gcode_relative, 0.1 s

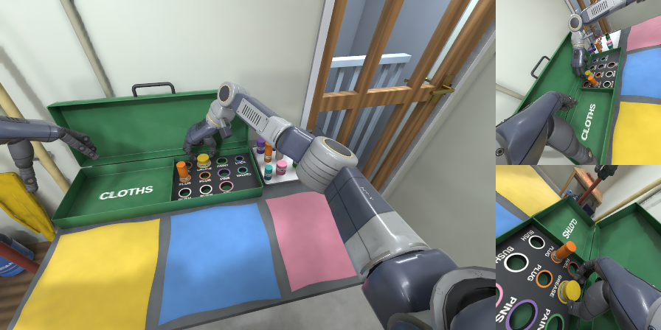R 670 23 59, 14 -1 -99, 9 100 0, 39, tips 15 20 124, 24 74 125, 7 74 125, -10 40 66, -21 39 60. L 502 297 202, -1 0 -100, -71 71 0, 96, tips 15 12 123, 21 -106 124, 4 -106 125, -13 -107 122, -28 -104 102. Base. Head -12 42. Camera 117 -16 499, 72 -15 -67, -21 -98 0

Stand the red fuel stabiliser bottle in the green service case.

T1 G91 G1 X-0.5 Y-1.2 Z15.3 A0.2 B0.0 C-0.2 S23.0
T1 M100 (thumb) 0.5 5.3 -1.1
T1 M100 (index) -0.1 -2.9 -1.0
T1 M100 (middle) 0.4 -2.5 -1.0
T1 M100 (ring) 0.0 0.2 -1.4
T1 M100 (little) 0.5 0.0 -1.1
